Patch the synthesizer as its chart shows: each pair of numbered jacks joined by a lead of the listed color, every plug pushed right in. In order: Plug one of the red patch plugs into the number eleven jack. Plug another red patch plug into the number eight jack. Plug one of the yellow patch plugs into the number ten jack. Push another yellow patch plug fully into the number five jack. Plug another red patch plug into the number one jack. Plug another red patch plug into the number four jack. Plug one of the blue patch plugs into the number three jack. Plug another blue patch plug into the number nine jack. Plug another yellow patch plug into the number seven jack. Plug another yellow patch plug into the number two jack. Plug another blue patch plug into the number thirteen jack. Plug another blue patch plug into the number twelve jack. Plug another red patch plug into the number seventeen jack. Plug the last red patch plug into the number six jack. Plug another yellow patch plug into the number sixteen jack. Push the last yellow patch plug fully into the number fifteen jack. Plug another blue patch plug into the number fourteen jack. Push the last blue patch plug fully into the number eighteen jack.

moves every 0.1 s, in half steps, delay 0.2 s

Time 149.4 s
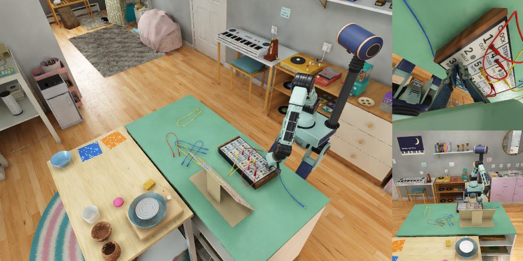C543 R590813500493594535402500481010e621679524

hold
hold
R499486496
R501460492500498500500
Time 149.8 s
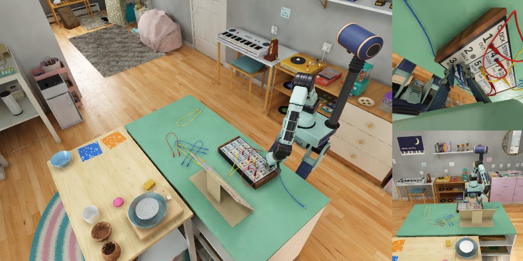C543 R590813500493593535402500481019e621679524

R506434483496496499500
R513414474488492498500
R525416460481488494500
R541434444481486492500
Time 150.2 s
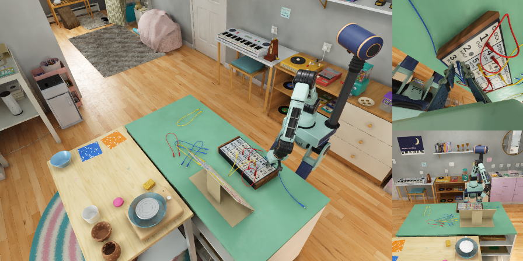C543 R591802497493594532402500479019e627673532

R554454422479486493500
R561474413479486493500
R562488415479486491500
R563494411478484489500
